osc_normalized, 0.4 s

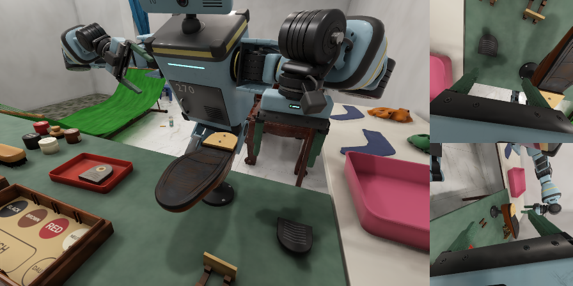R 353 -34 279, -14 86 -49, -9 48 87, 110. L 453 454 195, -2 -1 -100, 17 -99 1, 93. Base. Camera 825 503 400, -77 -43 -47, -50 86 3

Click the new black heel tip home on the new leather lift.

[0.000, 0.000, 0.000, 0.000, 0.000, 0.000, -0.99, 0.061, 0.323, -0.455, 0.000, 0.000, 0.000, -0.70, 0.000, 0.000, 0.000]
